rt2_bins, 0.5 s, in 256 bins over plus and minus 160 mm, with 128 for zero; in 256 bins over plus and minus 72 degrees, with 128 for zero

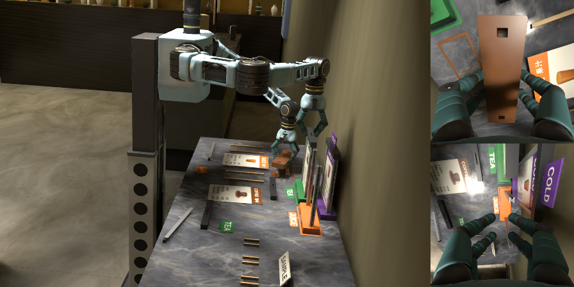R 507 -161 319, 4 0 -100, 100 -2 4, 20, tips 18 -18 131, 19 18 131, -19 18 131, -19 -18 131. L 452 234 65, -2 -2 -100, -95 31 1, 51, tips 18 33 130, 19 -34 131, -19 -34 131, -19 33 131. Base. Camera 329 -1657 782, -9 94 -34, 99 12 5

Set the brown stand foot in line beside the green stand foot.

0 128 128 128 128 128 128 210 128 128 128 128 128 128 128 128 128 128 128 128 129 130 125 129 127 147 172 128 128 128 128 128 128 128 128 128 128 128 128 128 128 128
